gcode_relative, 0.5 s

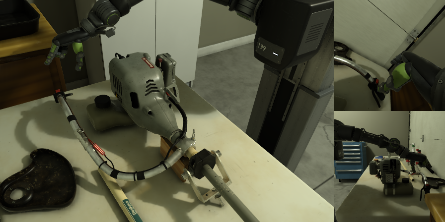R 697 -315 197, 36 11 -93, 92 -19 34, 54, tips 16 2 113, 17 95 111, 7 50 71, -12 46 64, -26 44 58. Camera 843 511 639, -43 -65 -62, -85 53 3

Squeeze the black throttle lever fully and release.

G91 G1 X-3.1 Y-55.9 Z-15.7 A13.1 B-0.4 C-2.1 S54.6
